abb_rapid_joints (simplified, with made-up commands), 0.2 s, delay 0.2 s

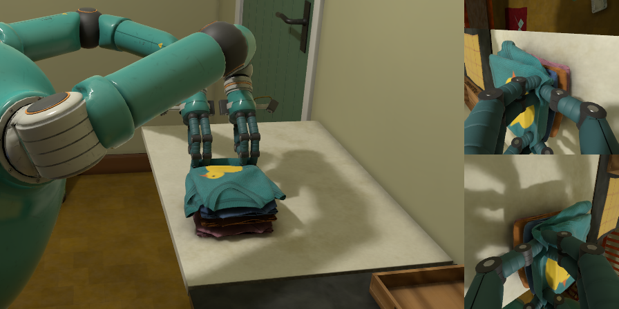R joints 136 23 -114 59 -64 107 -16, 538 -94 865, -23 -59 -78, -27 -73 63, 0, tips 0 -7 143, 12 8 146, -12 9 146. L joints 110 53 -74 102 -62 58 136, 445 -54 865, -24 -59 -77, 25 73 -64, 0, tips 0 6 143, 12 -8 146, -12 -8 145. Torso joints 354. Base. Camera -208 -1029 1418, 55 73 -41, 81 -58 6
T_ROB_R: MoveAbsJ [136.2,22.7,-114.1,58.5,-63.8,106.9,-16.3], v10, fine, tool0;
T_ROB_R: g_MoveTo 0.0;
T_ROB_R: Set_thumb [0.0,-7.3,142.7];
T_ROB_R: Set_index [11.5,8.0,145.8];
T_ROB_R: Set_middle [-11.5,9.2,146.2];
T_ROB_L: MoveAbsJ [110.1,52.8,-73.7,102.2,-62.0,58.5,136.1], v10, fine, tool0;
T_ROB_L: g_MoveTo 0.0;
T_ROB_L: Set_thumb [0.0,6.5,142.9];
T_ROB_L: Set_index [11.5,-8.2,145.6];
T_ROB_L: Set_middle [-11.5,-8.4,145.4];
Set_torso [353.5];
Set_base [0.0,0.0,0.0];

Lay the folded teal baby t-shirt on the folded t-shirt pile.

T_ROB_R: MoveAbsJ [136.2,22.8,-114.1,58.6,-63.8,106.8,-16.3], v10, fine, tool0;
T_ROB_R: g_MoveTo 18.0;
T_ROB_R: Set_thumb [0.0,-19.1,145.9];
T_ROB_R: Set_index [11.5,16.1,146.7];
T_ROB_R: Set_middle [-11.5,16.3,146.7];
T_ROB_L: MoveAbsJ [110.1,52.8,-73.7,102.3,-62.1,58.5,136.2], v10, fine, tool0;
T_ROB_L: g_MoveTo 19.0;
T_ROB_L: Set_thumb [0.0,19.6,146.1];
T_ROB_L: Set_index [11.5,-15.8,146.6];
T_ROB_L: Set_middle [-11.5,-16.1,146.4];
